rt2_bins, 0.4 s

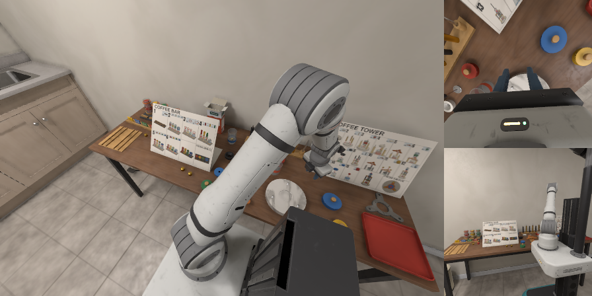R -257 -477 137, -18 -23 -96, -71 70 -4, 38. Base. Head -66 47. Camera -44 77 757, 28 -62 -73, -91 -41 0

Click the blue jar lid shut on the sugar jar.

0 56 147 113 133 127 93 167 128 128 128 128 128
